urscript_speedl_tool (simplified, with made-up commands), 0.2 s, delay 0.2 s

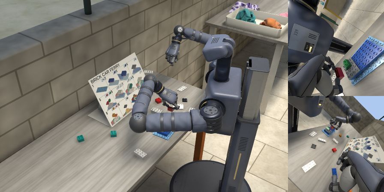R 198 1014 1817, 0 100 0, -43 0 -90, 21, tips 17 22 106, 17 72 108, 7 44 74, -10 40 66, -21 39 60. L 159 1084 1434, 22 92 34, -85 2 52, 16, tips 18 -25 107, 17 -67 108, 6 -45 63, -10 -43 56, -22 -42 51. Base. Camera 1177, 0 57 82, 100 0 0

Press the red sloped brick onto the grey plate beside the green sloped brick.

right: speedl(in_tool([0.000, 0.000, 0.000, 0.00, 0.00, 0.00]), a=5)
right: rq_move(200)
right: set_thumb([0.000, 0.000, 0.000])
right: set_index([0.000, 0.000, 0.000])
right: set_middle([0.000, 0.000, 0.000])
right: set_ring([0.000, 0.000, 0.000])
right: set_little([0.000, 0.000, 0.000])
left: speedl(in_tool([0.006, 0.001, 0.013, 0.00, 0.00, 0.00]), a=5)
left: rq_move(253)
left: set_thumb([0.000, 0.000, 0.000])
left: set_index([0.000, 0.000, 0.000])
left: set_middle([0.000, 0.000, 0.000])
left: set_ring([0.000, 0.000, 0.000])
left: set_little([0.000, 0.000, 0.000])
set_base([0.000, 0.000, 0.00])
